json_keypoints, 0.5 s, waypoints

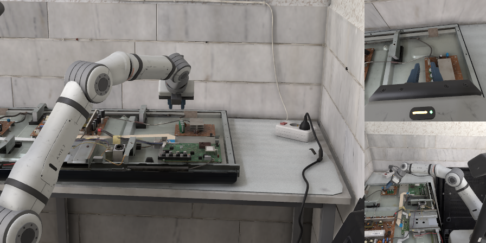R 382 705 129, -5 70 -71, 100 6 -1, 28. Camera 545 -1226 670, -7 95 -29, 100 8 1
{"arm": {"points": [387.9, 620.8, 214.3, 357.9, 703.5, 129.1, 406.1, 706.5, 128.8]}}

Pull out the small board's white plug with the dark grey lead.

{"arm": {"points": [396.7, 664.7, 152.7, 372.0, 748.0, 67.6, 411.3, 750.1, 67.3]}}
